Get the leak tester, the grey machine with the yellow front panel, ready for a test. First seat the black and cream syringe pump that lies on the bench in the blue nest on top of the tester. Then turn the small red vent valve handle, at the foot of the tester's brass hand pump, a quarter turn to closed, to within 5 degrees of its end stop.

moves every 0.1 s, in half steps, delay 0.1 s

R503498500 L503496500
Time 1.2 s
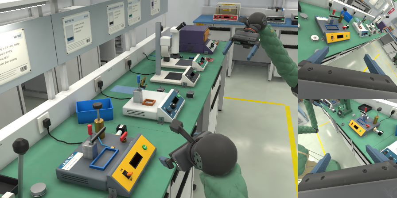C524 R597595575444559442427499568110e710655626 L520617426475548584583466544110e574699332

R493506501
R474516501500498500500
R452530503501496499500
R432544504501496499500 L503498500
R420552504501496499500
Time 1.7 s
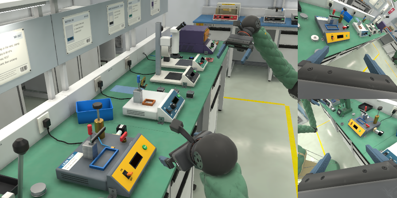C524 R588601575446560441426499567110e705657625 L520617426475548584583466544110e574699332

R416554505504496499500
R416554505504496499500
R416554505501496499500
R416556508501496499500
R415556506504494499500
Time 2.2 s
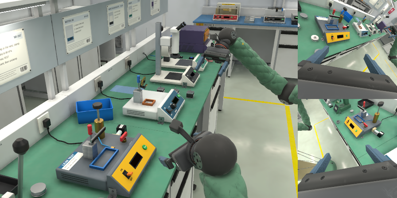C524 R567615576450562440423499564110e690662620 L520617426475548584583466544110e574699332

R413556505504494499500
R412554506503494497500e427510471
R416554508503496497500e428508470
R415556506504494499500
R417554506504494499500
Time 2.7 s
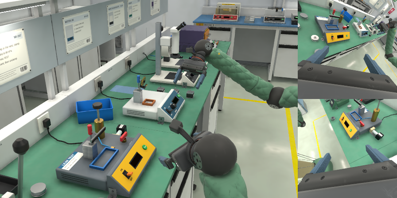C524 R540632578456565439419499558110e672664614 L520617426475548584583466544110e574699332

R415556506504494499500
R413554507503496497500
R412554506503496497500
R412556506504496499500
R415554506504496499500
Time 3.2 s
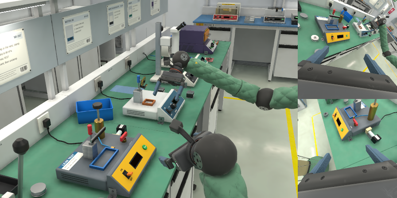C524 R515648579461568438415500553110e654662606 L520617426475548584583466544110e574699332

R415554506503496500500
R415552506503498500500
R413554507503498500500e410472443
R413552507503498500500e406466436
R416552505
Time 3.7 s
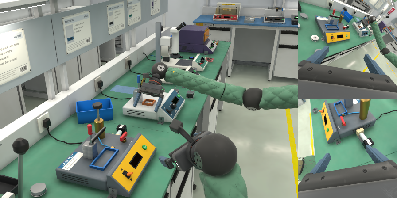C524 R491664581465570437413500549110e634657595 L520617426475548584583466544110e574699332

R419548505501500499500
R433540506
R453526504503500500500
R477514504
R494500502
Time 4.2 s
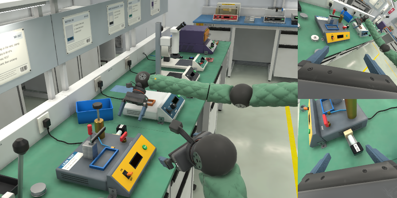C524 R473676582466571438412501548110e614645579 L520617426475548584583466544110e574699332

hold
R506494500
hold
hold
R503498497
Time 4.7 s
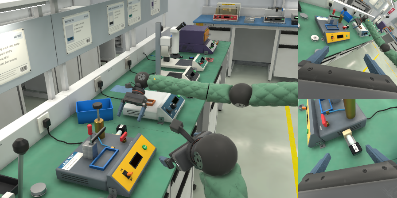C524 R472676582466571438413500548110e613644578 L520617426475548584583466544110e574699332

R498512494
R494528490499502501500
R490540485499504501500
R488546484500504500500
R491540484
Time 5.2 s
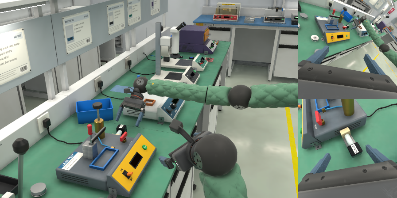C524 R469684580465570438413500550110e611645575 L520617426475548584583466544110e574699332

R495528486501502501500
R498522486
R501518489
R503508492
hold
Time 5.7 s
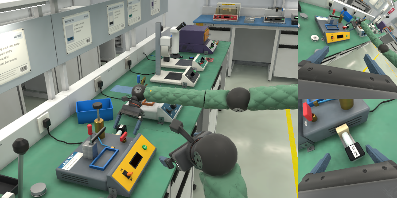C524 R467692577464571439414500551110e608646570 L520617426475548584583466544110e574699332

hold
hold
R506494498500500500460
R506494498500500500460
R506494498500500500460
R507496499500500500460
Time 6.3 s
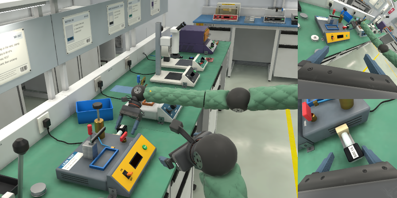C524 R467692576464571439414500551087e607646570 L520617426475548584583466544110e574699332

R507496499500500500460
R507496499500500500460
R507494496500500500460
R507494496500500500490
R508488501500500503490
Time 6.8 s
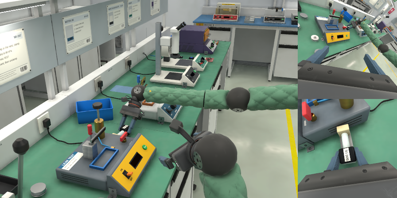C524 R467692576464571439414500551044e607645570 L520617426475548584583466544110e574699332

R510474505500500503490
R514460509
R513448512
R513450512
R511458509
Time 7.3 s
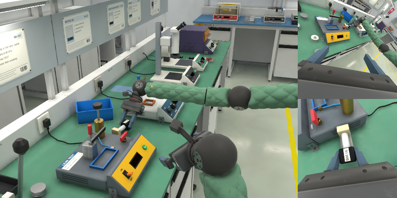C524 R468684579464571439414499551044e610645574 L520617426475548584583466544110e574699332

R510472505
hold
hold
hold
hold
R516478497
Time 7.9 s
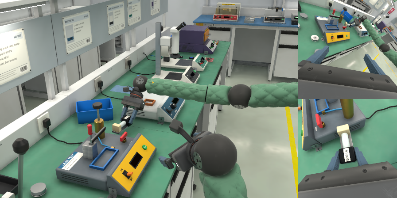C524 R469680580464571439414500551044e611644576 L520617426475548584583466544110e574699332

R527458492500498500500
R539440481500496500500
R543430464497494500500e513510515
R537430446497490500500e506510500
R527438425500490500500
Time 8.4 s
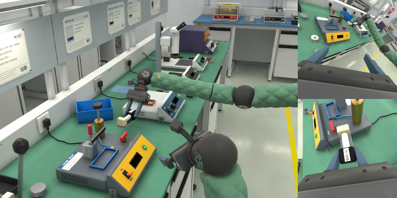C524 R477667574466571438412500548044e618648583 L520617426475548584583466544110e574699332

R508460410500490500500
R495478400499490499500
R485494401499492499500
R481500400499494501500
R478504402499494501500
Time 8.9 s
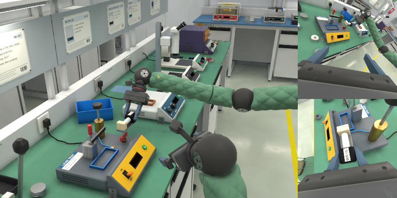C524 R476661549472571435409500540044e616650579 L520617426475548584583466544110e574699332

R476506404500494500500
R472506402500494500500e451494429
R470508409500494500500
R462512418
R454512433500498503500
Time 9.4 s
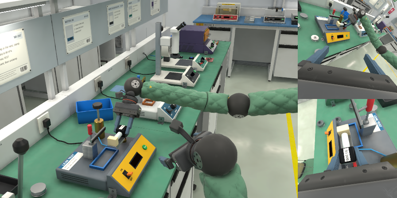C524 R468664525476571434406501535044e606651565 L520617426475548584583466544110e574699332

R449516449500498503500
R451518460
R468518473
R487518488
R499510499
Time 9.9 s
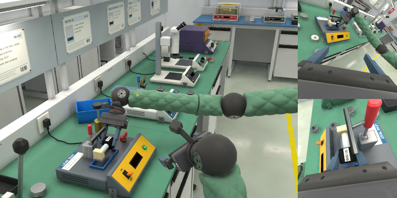C524 R455670511476571433406500534044e596643549 L519617426475548584583466544110e573699332

hold
hold
hold
R503502497
R504510499
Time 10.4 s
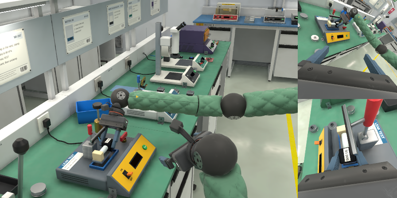C524 R455672511476571434406500534044e595643548 L520617426475548584583466544110e573699332

R504514499
R506514500
R504512499
R506510500
hold
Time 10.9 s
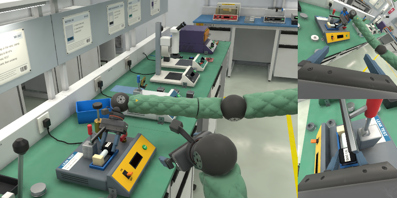C524 R454677511476571434406500534044e595645547 L520617426475548584583466544110e573699332

R506498500
hold
hold
R504496499500500500510
hold
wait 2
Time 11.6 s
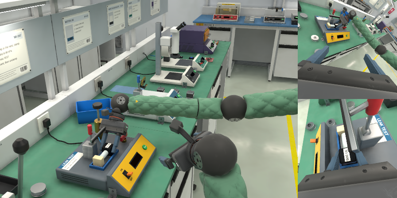C524 R455677511476571433406500534044e595645546 L520617426475548584583466544110e573699332

R506496500500500500500
hold
hold
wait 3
R509480513
R514466528
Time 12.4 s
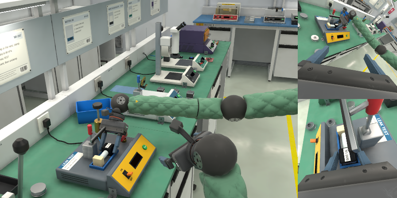C524 R455677511476571433406500534054e595645546 L520617426475548584583466544110e573699332

R520458541
R528458553
R539468565
R548480578e523510541
R550488578e526516538
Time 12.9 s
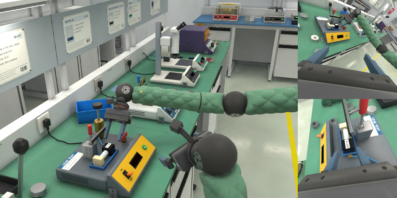C524 R459669521476571434406500534054e600645558 L520617426475548584583466544110e573699332

R547492571
R535498549
R522508528
R510520505
R501528489
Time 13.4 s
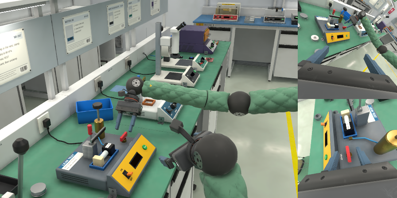C524 R470668539476571434406500534054e608650569 L520617426475548584583466544110e574699332

R498528483
R498522486
R501512492
hold
hold
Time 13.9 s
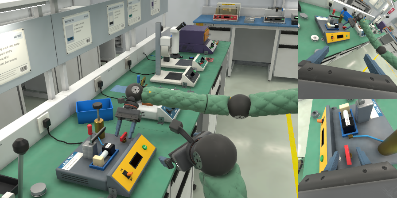C524 R469676536476571433406500534054e608653567 L520617426475548584583466544110e573699332

hold
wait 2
R506494498
R506492498
hold
hold
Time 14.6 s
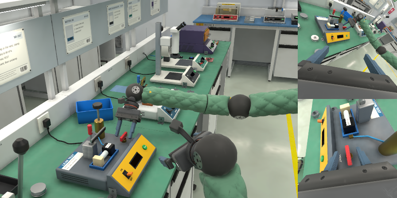C524 R469676536476571434406500534054e608653567 L520617426475548584583466544110e573699332

hold
R504496499500500500460
R504496499500500500460
R504496502500500500460
R504496502500500500476
R507496499
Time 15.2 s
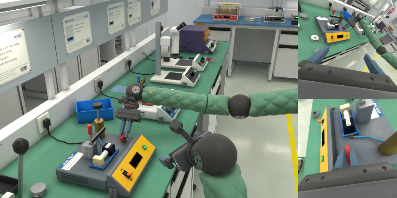C524 R469675536476571434406500534012e608653567 L520617426475548584583466544110e573699332

hold
R507496499500502500500
R507496499500508500500
R506498500500518500500
R504498499500528500500
R504500499500534500500
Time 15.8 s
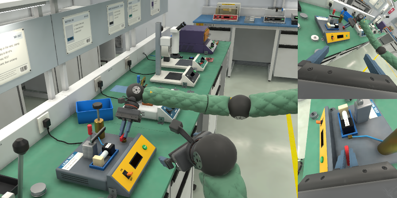C524 R469675536473571435408500539012e610655568 L520617426475548584583466544110e573699332

R504500499499538501500
R504500499499538501500e524536506
R504500499499538499500
R504500499499538499500
R504500499499540499500
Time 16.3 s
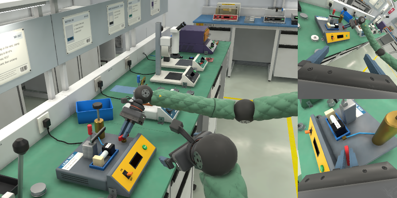C524 R468675536454571447424499565012e618663573 L520617426475548584583466544110e574699332

R506500500499540499500
R506500500497538500500
R506500500499538501500
R506500500500540500500
R506500500499540499500
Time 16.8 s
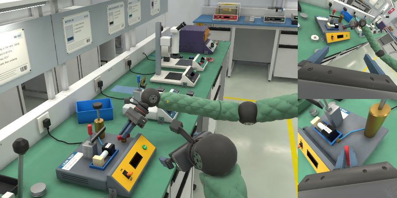C524 R467675537440571463448500585012e623667576 L520617426475548584583466544110e574699332

R506500500499538499500e497518481
R506500500499540499500
R506500500500540500500
R506500500500540500500
R506500500499538499500
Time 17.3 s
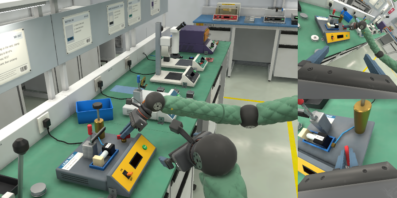C524 R467675538430570488483499599012e624671574 L520617426475548584583466544110e574699332

R507500499499540499500
R507500499499540499500
R507500499499538499500e478488482
R507500499499536499500e478470496
R508500501499532499500e477468499
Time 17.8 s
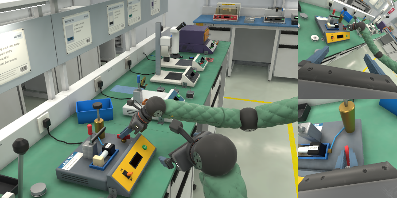C524 R467675539430570512517500599012e621672571 L520617426475548584583466544110e574699332

R507500499499526499500e479472494
R507500499499520499500e481478493
hold
hold
hold
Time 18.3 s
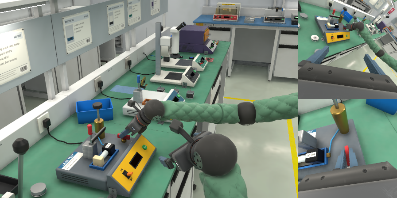C524 R467675539433570524534500594012e619666572 L520617426475548584583466544110e574699332

R507500496499504499540
R507500496499504499540
R507500496499504499540
R504498499499504499540
R501496501500502500540
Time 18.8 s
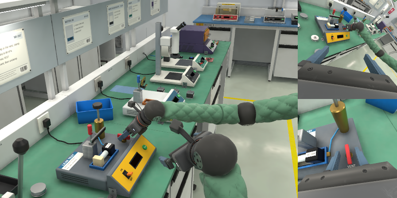C524 R468676539434570525535500594052e619666572 L520617426475548584583466544110e574699332

R503496503500500500537
hold
hold
hold
R510486496e494486502
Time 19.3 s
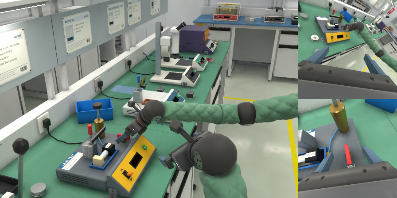C524 R468676539434571525535500593090e618666572 L520617426475548584583466544110e573699332

R520472493e496464522
R532458491e498442540
R541452485e500442540
R548446485e504462529
R554444479
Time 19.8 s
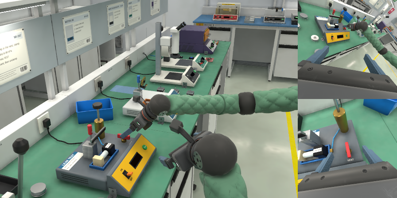C524 R475667537434570525536500593090e620656581 L520617426475548584583466544110e574699332

R558444478
R560446477
R551456482
R538468488
R522482491
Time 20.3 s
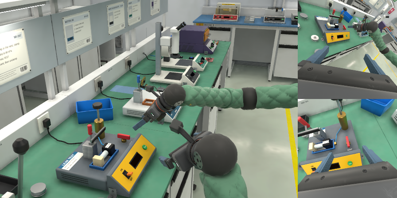C524 R488655531434570525535500594090e624652587 L520617426475548584583466544110e574699332

R509492498
hold
R503496500
hold
hold
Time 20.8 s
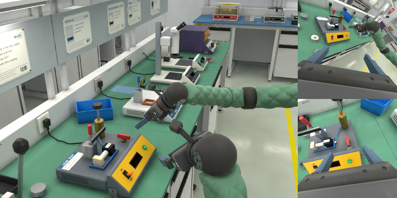C524 R490653530434571525535500593090e624652588 L520617426475548584583466544110e574699332

hold
hold
hold
hold
hold
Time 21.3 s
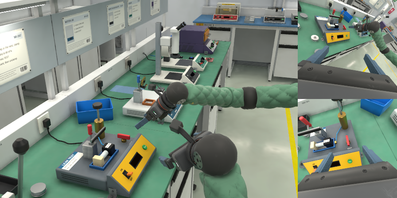C524 R490653531434571525535500593090e624652588 L520617426475548584583466544110e574699332

done
